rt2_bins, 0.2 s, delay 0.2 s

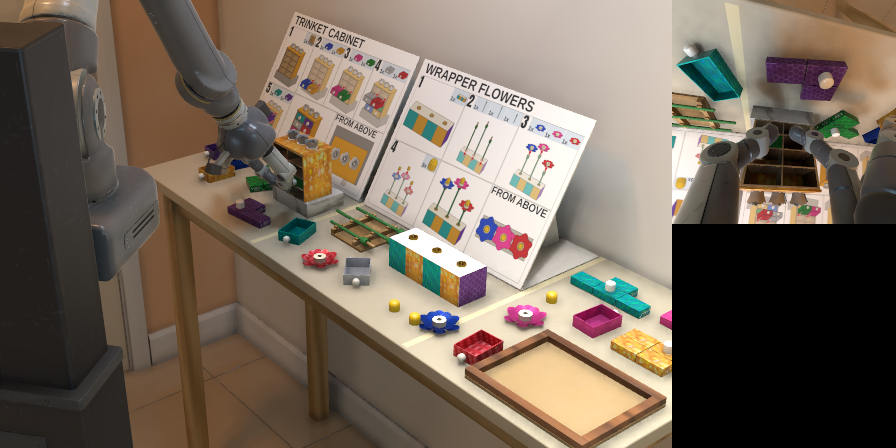R 622 -117 873, 46 -27 -85, 52 86 0, 13, tips 0 -19 176, 30 125 157, 0 17 178, -30 125 157. Base. Camera -1094 -684 1680, 86 23 -45, 25 -97 -2

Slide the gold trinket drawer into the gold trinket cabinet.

0 139 157 130 128 128 123 232 128 128 128 128 128 128 128 128 128 128 128 128 128 128 128
